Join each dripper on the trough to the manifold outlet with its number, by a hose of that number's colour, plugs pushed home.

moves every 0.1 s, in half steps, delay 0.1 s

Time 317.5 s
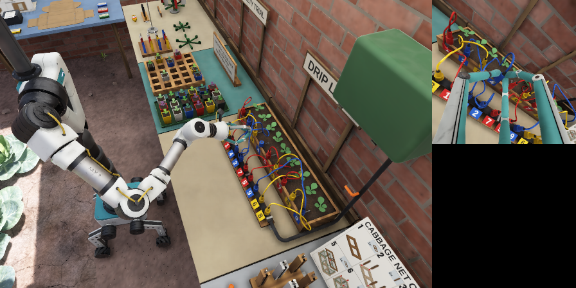C552 R538735450583540539547489412007t500485698i505505698m496506698e420713353

R559568530509488467500
R534576521e447582594
R519574510t500517494i484488491m516487491e454566583
R516558502t500514496i487490494m512489494e468544564
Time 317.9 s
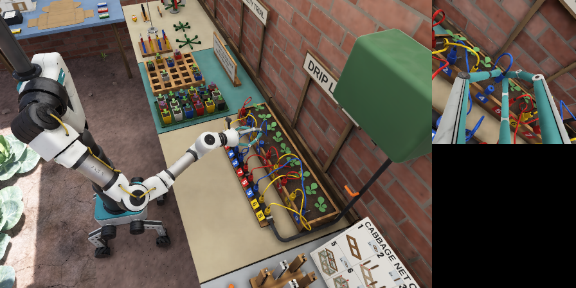C552 R546743454585527545550486415007t500485698i505505698m496506698e413724366

R518540496e486522544
R519524494e499508530
R517512494500500498500t500515495i487491494e506500517
hold
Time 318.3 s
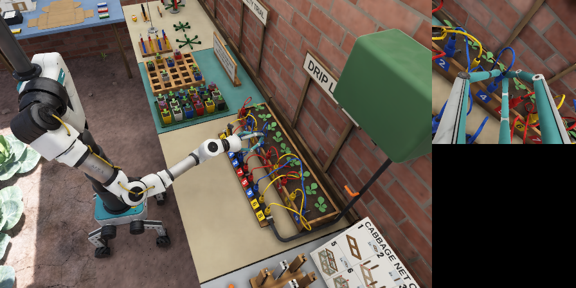C552 R549750454585526545550486415008t500484699i506505698m496506698e412727372

hold
hold
hold
hold
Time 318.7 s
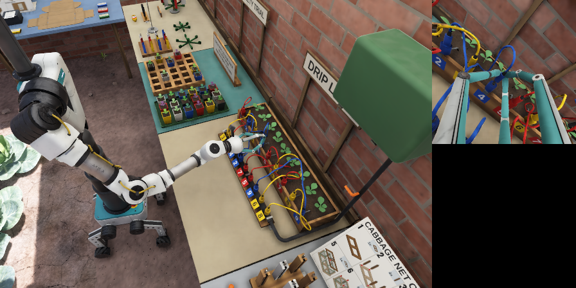C552 R550751453585526545550485415008t500484699i506505698m496506698e412727372

hold
R500498502499500494500
R500502502499500490500
R500510502499500488500
R498516500499500490500
R498518500
